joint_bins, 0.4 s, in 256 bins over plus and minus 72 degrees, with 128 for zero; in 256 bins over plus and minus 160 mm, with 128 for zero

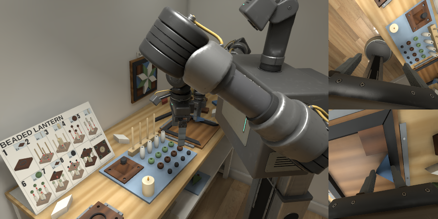R joints 85 123 -123 120 -56 -15 -58, 80 -596 53, 0 0 -100, -64 -77 0, 40. L joints 124 -3 -92 124 -67 26 -138, 316 -19 333, 0 0 -100, 0 -100 0, 110. Torso joints 786. Base. Camera 457 646 779, -12 -87 -47, -99 12 3

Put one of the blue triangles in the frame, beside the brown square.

134 127 120 124 131 126 125 71 128 128 128 128 128 128 128 255 129 128 128 128
